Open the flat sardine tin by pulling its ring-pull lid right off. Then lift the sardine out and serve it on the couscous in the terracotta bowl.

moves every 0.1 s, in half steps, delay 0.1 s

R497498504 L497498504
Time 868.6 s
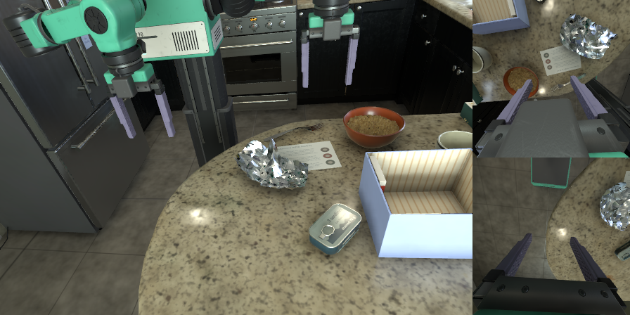C538 R445583382500600500599500486080e383532423 L542577405500600500401500515080e555513479

L496504489500504500500
L494512468498510500500
L491520443498518502500
L487530424498524502500
R500500500 L484536409496528501500
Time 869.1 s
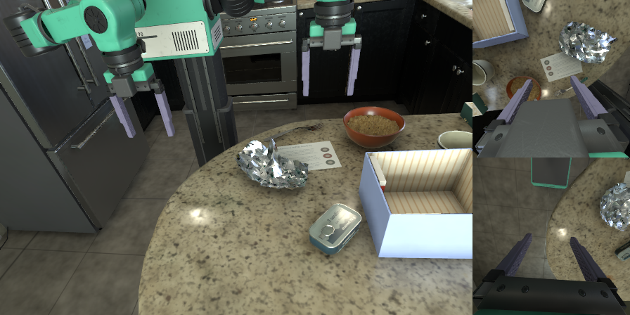C538 R445583382500600500599500486080e383532423 L541581394499600500404499526080e557520467

L483536405494528501500
L485536405494528501500
L484536407494530501500
L482536407494530501500
L481536404494530501500
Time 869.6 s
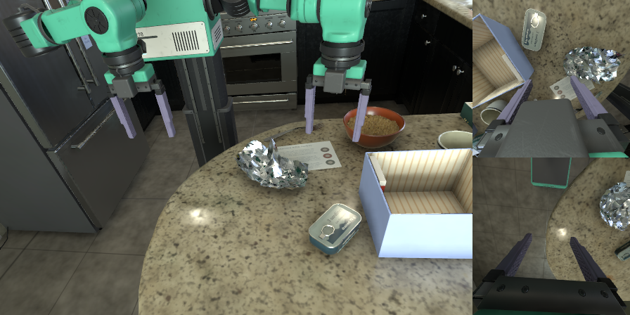C538 R445583382500600500599500486080e383532423 L537592368496600497414498551080e552546443

L481538404494530499500
L483538405494532499500
L485540413494530499500
L487546426494524499500
L490548451494516499500
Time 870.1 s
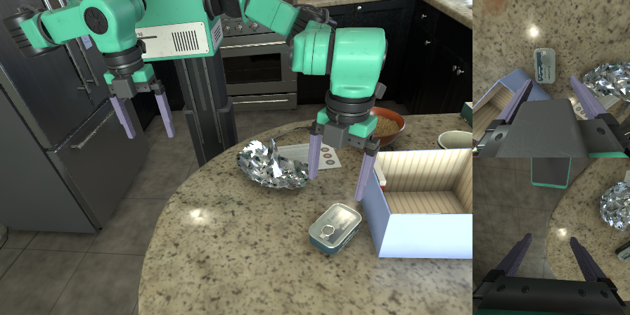C538 R445583382500600500599500486080e383532423 L533604344493600496430498571080e532553422

L494546478494510499500
L499532496
hold
hold
hold
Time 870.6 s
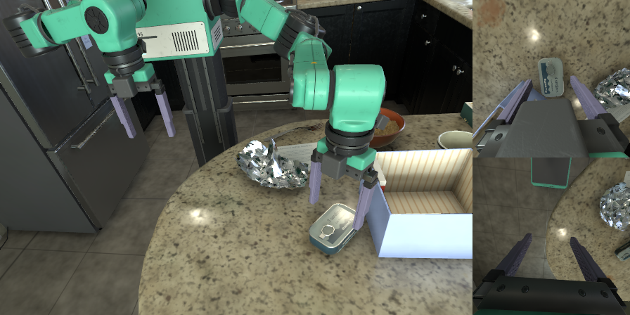C538 R445583382500600500599500486080e383532423 L532611341493600494433500574080e529554420

hold
hold
hold
L497494505
L496494507
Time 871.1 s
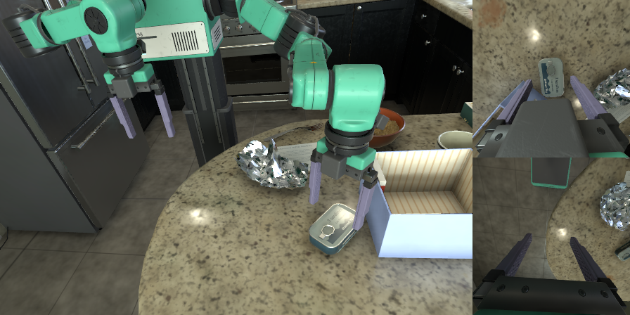C538 R445583382500600500599500486080e383532423 L532611341493600494433500574080e529554420

hold
hold
L497498504
L497500504
L496516501
L496536501
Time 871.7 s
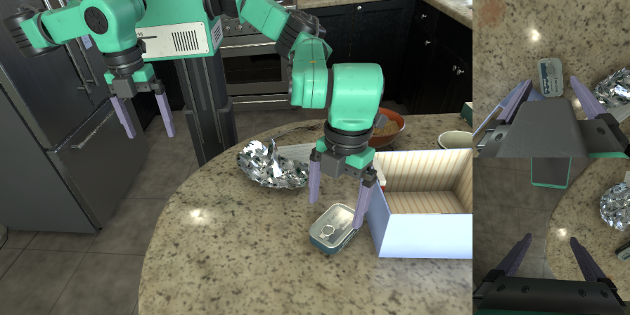C538 R445583382500600500599500486080e383532423 L532612341493600494433500574080e529555420

L494548501
L494550499
L494548499
L496540501500500498460
R500500500503506496500 L497524504500500498460
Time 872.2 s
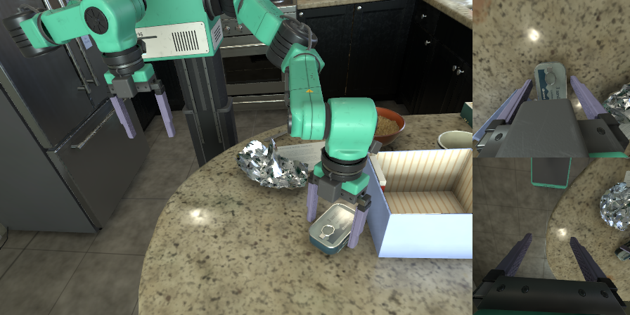C538 R445583382500600500599500486080e383532423 L531625340493600495433500574080e523557418

R505502497506512493493 L497506504498500500460
R509506494508520489500 L497498504498500500460
R515508489511528484487 L499496504500500500490
R520512482515538478500 L499498504500500500490
R523514478519544475493 L495494505500500500490
